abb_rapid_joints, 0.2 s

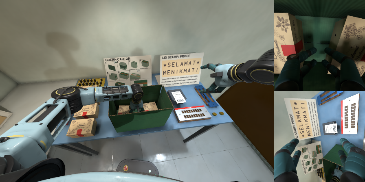R joints 109 83 -93 129 74 -72 -134, 497 -300 372, 64 4 -77, -76 -4 -64, 104, tips 18 -60 131, 19 60 131, -19 60 131, -19 -60 131. L joints 69 21 -93 87 71 -78 -5, 455 40 73, 0 0 -100, -28 96 0, 19, tips 18 20 130, 19 -15 130, -19 -15 130, -19 14 130. Torso joints 773. Base. Head 6 49. Camera 132 5 670, 65 7 -75, 10 -100 0
T_ROB_R: MoveAbsJ [108.8,82.9,-93.0,128.9,73.7,-71.6,-134.0], vmax, fine, tool0;
T_ROB_R: g_MoveTo 104.1;
T_ROB_R: Set_thumb [18.4,-60.3,131.1];
T_ROB_R: Set_index [18.6,60.0,130.9];
T_ROB_R: Set_middle [-18.6,60.3,130.9];
T_ROB_R: Set_ring [-18.6,-59.7,131.5];
T_ROB_L: MoveAbsJ [69.1,20.9,-93.3,86.7,70.6,-78.1,-5.2], vmax, fine, tool0;
T_ROB_L: g_MoveTo 18.6;
T_ROB_L: Set_thumb [18.4,20.2,130.5];
T_ROB_L: Set_index [18.6,-14.5,129.9];
T_ROB_L: Set_middle [-18.6,-14.6,130.1];
T_ROB_L: Set_ring [-18.6,13.8,129.8];
Set_torso [772.9];
Set_base [0.0,0.0,0.0];
Set_head [5.6,48.7];

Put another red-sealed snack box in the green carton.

T_ROB_R: MoveAbsJ [108.8,82.8,-93.0,128.9,73.6,-71.7,-133.9], vmax, fine, tool0;
T_ROB_R: g_MoveTo 103.8;
T_ROB_R: Set_index [18.6,60.2,131.6];
T_ROB_R: Set_middle [-18.6,60.5,131.7];
T_ROB_R: Set_ring [-18.6,-60.0,131.4];
T_ROB_L: MoveAbsJ [68.9,27.0,-93.7,92.1,70.1,-77.3,-5.7], vmax, fine, tool0;
T_ROB_L: g_MoveTo 3.1;
T_ROB_L: Set_thumb [18.4,11.7,127.9];
T_ROB_L: Set_index [18.6,-3.1,125.4];
T_ROB_L: Set_middle [-18.6,-3.1,125.6];
T_ROB_L: Set_ring [-18.6,3.3,125.8];
Set_base [-0.1,-0.1,0.0];
Set_head [5.8,48.8];
